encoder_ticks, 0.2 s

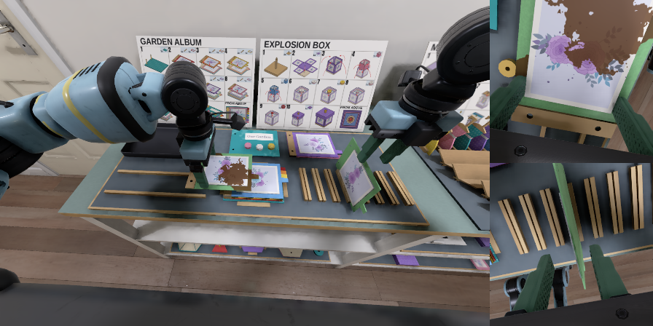R joints 138 56 -91 112 101 -96 57, 478 -269 163, 0 0 -100, 0 -100 0, 40. L joints 121 32 -83 108 89 -96 -14, 486 115 91, 0 0 -100, -100 0 0, 95. Torso joints 294. Base. Head 3 51. Camera 224 4 438, 63 3 -78, 5 -100 0
3621,2682,1011,3328,3199,951,2701,40,3425,2412,1109,3274,3061,953,1884,95,294,0,0,2048,2081,2629

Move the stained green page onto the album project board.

3621,2681,1012,3328,3199,950,2701,40,3423,2499,1114,3317,3068,951,1840,81,293,0,0,2048,2081,2629
